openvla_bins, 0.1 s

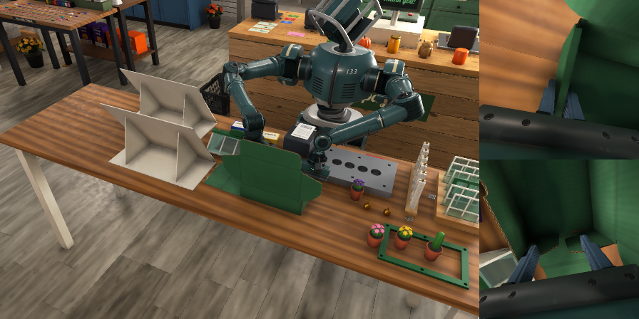R 50 33 1373, 1 78 62, -43 57 -70, 69. L 248 127 1326, -20 93 31, -91 -29 29, 13. Base. Camera 960, 0 -79 -62

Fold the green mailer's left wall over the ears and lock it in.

128 128 128 128 128 128 160 129 128 128 125 131 124 1 128 128 128
